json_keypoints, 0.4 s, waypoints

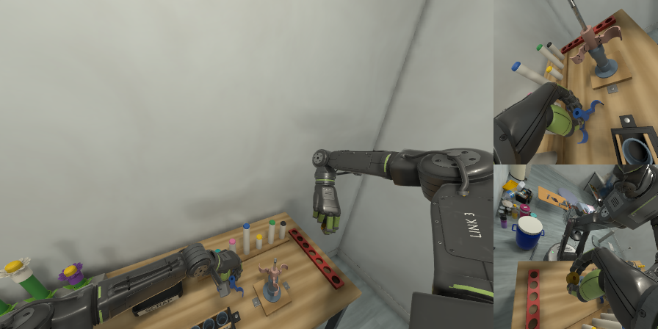R 376 -449 243, -1 -2 -100, -83 56 0, 22, tips 14 29 124, 24 65 125, 6 66 125, -10 43 56, -22 42 51. L 449 -130 50, -1 1 -100, -36 93 1, 14, tips 14 -32 124, 24 -61 125, 6 -61 125, -10 -42 56, -22 -42 51. Base. Camera 108 -40 670, 83 -36 -44, -40 -92 0
{"right": {"points": [377.5, -447.4, 363.4, 393.3, -461.0, 243.4, 358.9, -437.6, 243.4], "thumb": [14.2, 29.0, 124.4], "index": [23.7, 64.9, 125.1], "middle": [6.4, 66.4, 125.0], "ring": [-9.9, 43.0, 55.8], "little": [-22.0, 41.9, 50.5]}, "left": {"points": [450.0, -130.3, 170.0, 443.0, -113.7, 50.2, 455.1, -145.3, 49.9], "thumb": [14.3, -32.3, 123.8], "index": [23.6, -61.2, 125.2], "middle": [6.4, -61.2, 124.8], "ring": [-9.8, -41.9, 56.1], "little": [-21.6, -41.7, 50.7]}, "base": [0.0, 0.0, 0.000]}

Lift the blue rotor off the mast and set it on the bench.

{"right": {"points": [376.9, -446.8, 363.7, 386.8, -456.6, 243.7, 364.5, -441.6, 243.7], "thumb": [15.9, 49.5, 118.1], "index": [22.0, 55.0, 122.1], "middle": [6.1, 54.8, 120.4], "ring": [-10.0, 42.4, 56.1], "little": [-21.4, 41.5, 50.8]}, "left": {"points": [450.3, -130.2, 168.0, 445.2, -119.8, 48.1, 452.8, -139.2, 47.9], "thumb": [18.3, -51.3, 116.8], "index": [21.8, -51.4, 122.3], "middle": [6.0, -52.3, 121.2], "ring": [-9.9, -42.5, 56.0], "little": [-21.1, -41.3, 51.0]}, "base": [-0.3, 0.2, 0.000]}
